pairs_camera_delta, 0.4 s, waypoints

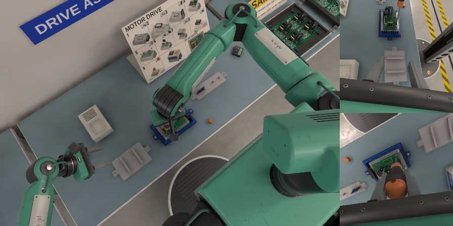R -9 37 889, -2 34 94, -92 35 -15, 32. L -227 149 839, 64 -9 76, 46 84 -29, 48. Base. Camera 1064, 1 -34 -94

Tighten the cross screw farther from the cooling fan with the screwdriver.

R: position x=+2 y=+0 z=+0 rotation rx=+0.8 ry=-18.0 rz=-48.8 grip=-20 | L: position x=+0 y=+0 z=+0 | base forward=+0 left=+0 turn_left=+0.0
